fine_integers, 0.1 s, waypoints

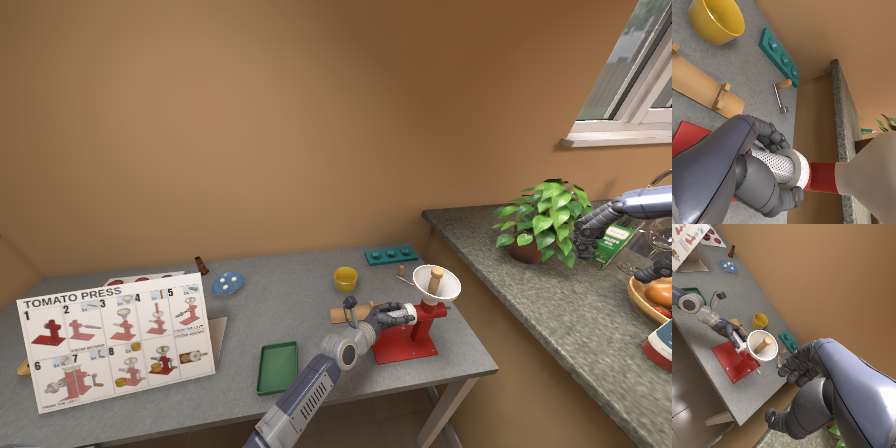R 404 -364 505, 0 0 -100, 76 65 0, 42, tips 15 18 124, 21 76 125, 4 75 126, -12 76 122, -28 78 109. L 550 -149 155, 22 -98 2, -85 -18 50, 48, tips 15 -16 124, 22 -78 126, 4 -79 125, -13 -72 121, -27 -74 109. Base. Camera 123 7 723, 84 9 -54, 11 -99 0
40445,-36387,50535,-13179,-28488,-16,4229,1511,1815,12447,2071,7556,12533,353,7531,12569,-1220,7597,12156,-2796,7771,10928,55045,-14904,15467,14978,-6596,9952,4764,1533,-1596,12421,2150,-7776,12572,374,-7945,12525,-1292,-7160,12138,-2742,-7362,10905,0,0,0

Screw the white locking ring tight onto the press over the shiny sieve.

40347,-36342,50573,-13183,-28497,-18,4310,1518,1781,12443,2075,7632,12531,347,7579,12563,-1205,7523,12127,-2791,7788,10927,54847,-14925,15467,14435,-8164,11553,3274,1631,-2911,12233,2114,-6816,12453,416,-7159,12379,-1237,-7030,12135,-2735,-7346,10904,-11,27,-2
